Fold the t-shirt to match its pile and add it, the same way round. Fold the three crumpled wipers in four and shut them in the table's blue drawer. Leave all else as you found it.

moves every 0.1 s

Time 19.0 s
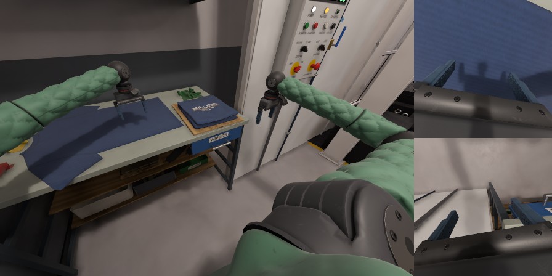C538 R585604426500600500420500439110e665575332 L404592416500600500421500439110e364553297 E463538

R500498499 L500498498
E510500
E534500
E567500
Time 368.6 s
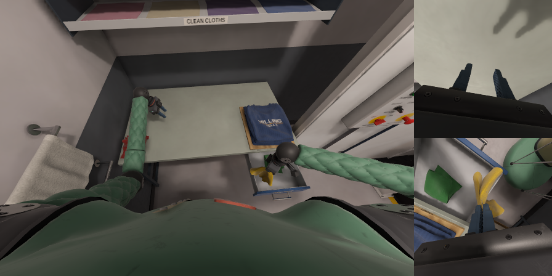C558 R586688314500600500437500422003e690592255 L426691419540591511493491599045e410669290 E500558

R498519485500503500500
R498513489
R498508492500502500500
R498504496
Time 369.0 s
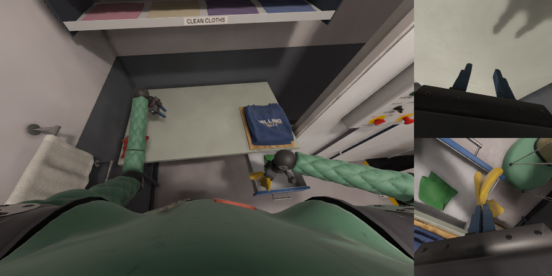C558 R586694309500600500435500424003e689594253 L426691419540591511493491599045e410669290 E500558

hold
hold
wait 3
R498498499
hold
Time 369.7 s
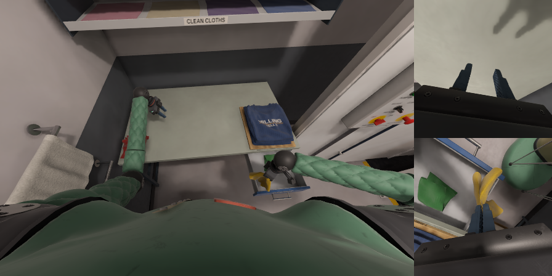C558 R586695309500600500434500425003e689594253 L426691419540591511493491599045e410669290 E500558

hold
hold
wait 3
R498501499501505500500
R496504499501510500500
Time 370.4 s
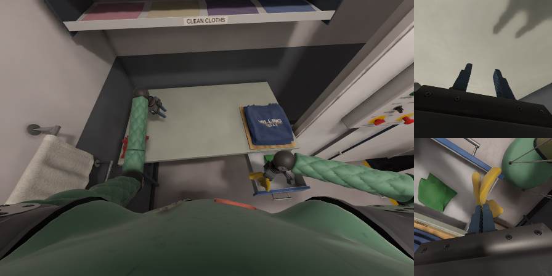C558 R585695309500600500433500426003e689595253 L426691419540591511493491599045e410669290 E500558

R495508498500513500500
R494510498500514500500
R495511499500514500500
R497510500500512500500
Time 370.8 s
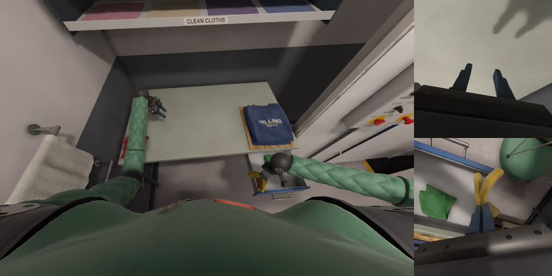C558 R583700309500600500418500443003e687600252 L426691419540591511493491599045e410669290 E500558

R501508502499507501500
R507506505498502503500
R514505508497501505500
R517505510497500506500
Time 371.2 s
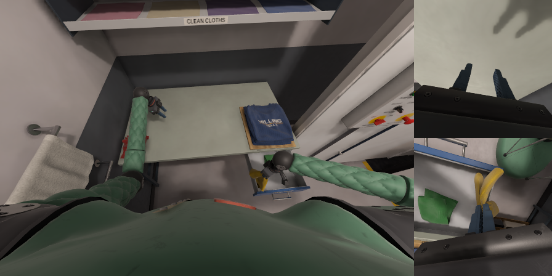C558 R587703312495600497416494446003e688599252 L426691419540591511493491599045e410669290 E500558

R517507510497500506500
R515508509496500506500
R514510509496500506500
R514511509496500506500
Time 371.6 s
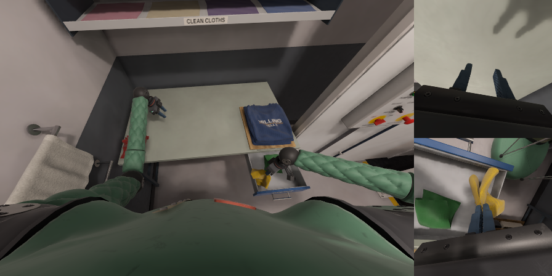C558 R593707316487599492417484446003e689594252 L426691419540591511493491599045e410669290 E500558

R514513508496500506500
R515515508497500506500e499500506
R515518509497500506500
R515519509496500506500
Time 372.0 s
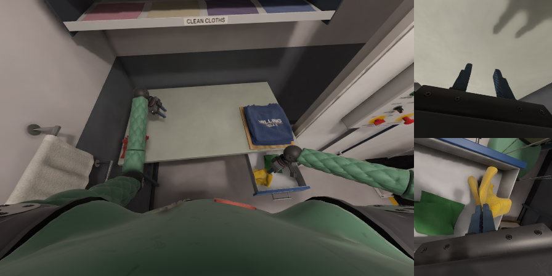C558 R600715320477596486419473448003e689594253 L426691419540591511493491599045e410669290 E500558

R515522509496500505500
R517523510497501505500
R516523510497500505500
R516522509497500504500
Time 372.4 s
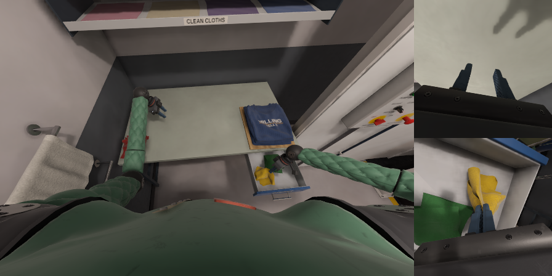C558 R607725325470593480422464449003e687598254 L426691419540591511493491599045e410669290 E500558

R514521509498500503500
R513519508499500502500
R513517508499500502500
R511515507
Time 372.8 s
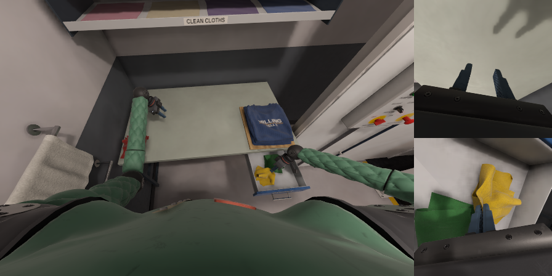C558 R613734328466592478423460450003e685604256 L425691419540591511493491599045e410669289 E500558

R508512505
R506507503500500500500
hold
hold
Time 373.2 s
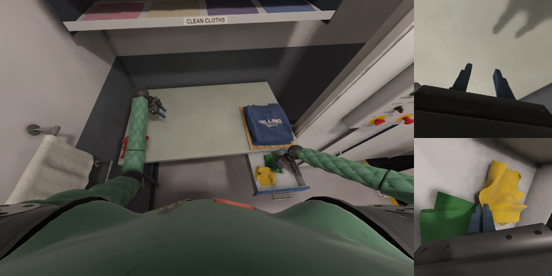C558 R615737330466592478423460450003e683606257 L425691419540591511493491599045e410669289 E500558

R499499499500500500500
hold
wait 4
R500498500500500500510
R501498500500500499513
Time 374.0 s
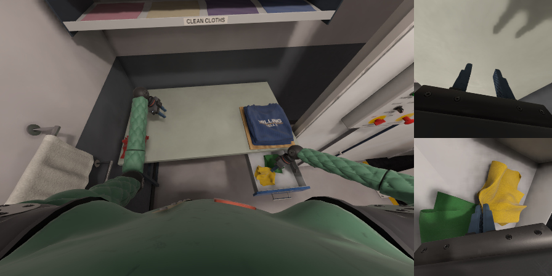C558 R615737330466591478423459450003e683606257 L425691419540591511493491599045e410669289 E500558

R503497502501500499500
R504497502501500499513
R505496502501500498500
R505495502501500497500
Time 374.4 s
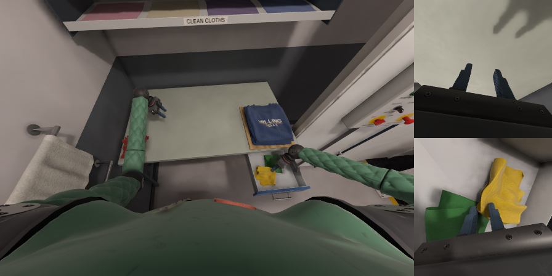C558 R617736331468592479423461450024e684605257 L425691419540591511493491599045e410669289 E500558

R504491502503501496500
R504486502504502494500
R503481501505503492500
R501478501505503491503
